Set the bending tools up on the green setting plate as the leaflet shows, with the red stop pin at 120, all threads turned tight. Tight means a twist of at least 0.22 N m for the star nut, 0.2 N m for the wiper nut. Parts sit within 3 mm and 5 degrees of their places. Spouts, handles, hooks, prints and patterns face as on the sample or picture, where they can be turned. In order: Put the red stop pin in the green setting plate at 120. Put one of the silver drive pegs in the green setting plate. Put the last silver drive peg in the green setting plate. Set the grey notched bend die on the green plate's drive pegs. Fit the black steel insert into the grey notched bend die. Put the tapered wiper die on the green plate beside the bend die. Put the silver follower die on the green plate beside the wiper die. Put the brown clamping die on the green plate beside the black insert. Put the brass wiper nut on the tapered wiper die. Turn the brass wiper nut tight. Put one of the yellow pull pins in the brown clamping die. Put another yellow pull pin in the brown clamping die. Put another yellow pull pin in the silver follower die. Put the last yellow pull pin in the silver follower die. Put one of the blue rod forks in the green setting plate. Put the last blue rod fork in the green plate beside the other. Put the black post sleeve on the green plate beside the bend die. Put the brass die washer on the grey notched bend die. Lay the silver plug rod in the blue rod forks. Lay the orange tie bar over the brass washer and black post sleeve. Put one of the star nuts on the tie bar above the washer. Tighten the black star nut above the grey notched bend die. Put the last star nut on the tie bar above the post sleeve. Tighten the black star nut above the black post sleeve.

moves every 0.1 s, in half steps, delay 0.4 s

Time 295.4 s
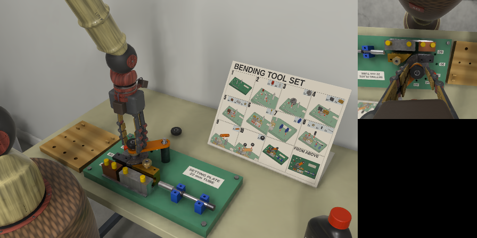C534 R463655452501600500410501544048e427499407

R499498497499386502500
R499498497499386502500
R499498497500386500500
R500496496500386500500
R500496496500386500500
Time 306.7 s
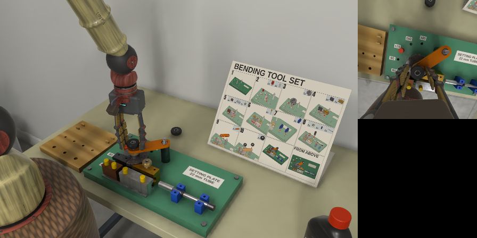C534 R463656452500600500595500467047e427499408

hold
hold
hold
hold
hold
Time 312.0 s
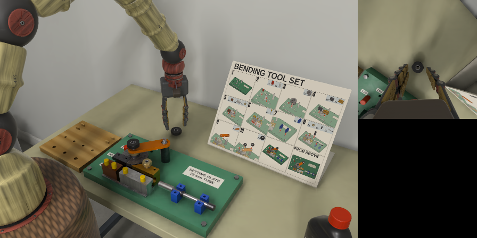C534 R495672504500600500599500515053e452529444

R501516498501500498460
R499506497
hold
R499496497500500500460
R499496497500500500460
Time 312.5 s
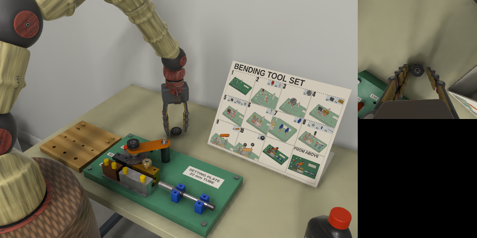C534 R496679504500600500599500515053e453533447

hold
hold
hold
hold
R501490498
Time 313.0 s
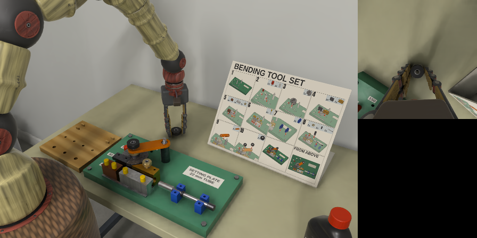C534 R496680504501600500599499515040e453534447

R500480496
R500464491502492501500
R497450483502482501500
R496438469500464500500
R491434451500444500500
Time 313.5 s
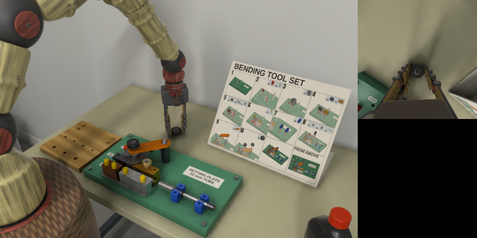C534 R496680504501600500599499515040e453533447

R488432438500428500500
R487434433497418501500
R487434431497414501500
R487436431497414501500
R488438429497414501500
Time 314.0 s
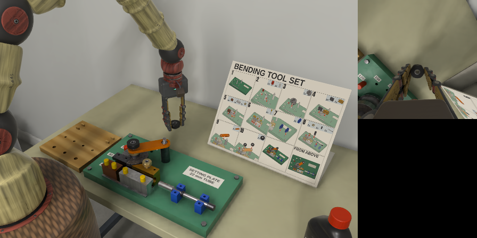C534 R495668498501600501592499540040e450523439

R487444428497412501500
R488458429500412500500
R488474429500414500500
R487488431497418501500
R488496438497422501500
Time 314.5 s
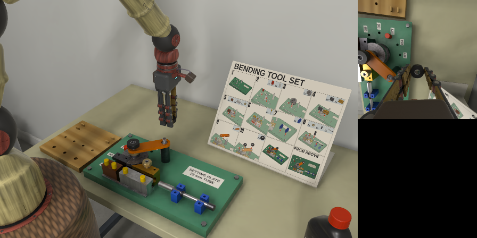C534 R491651480501600500537499593040e442508424

R491504451499438502500
R494508463500458500500
R496514478500478500500
R498516490498492499500
R501510498
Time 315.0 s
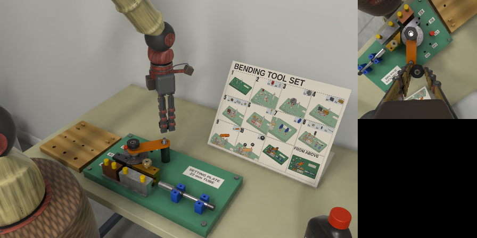C534 R488646463500600500462500593040e437501412

hold
R499496497
hold
hold
hold
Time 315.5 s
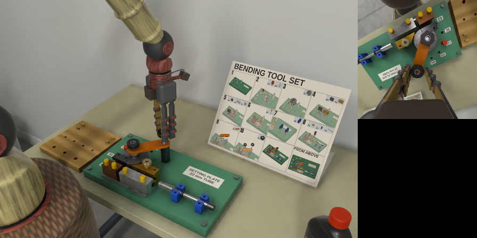C534 R487650458500600499444501583040e438501411

R501498498
R501500498
R500502496
R500502496
R499502497
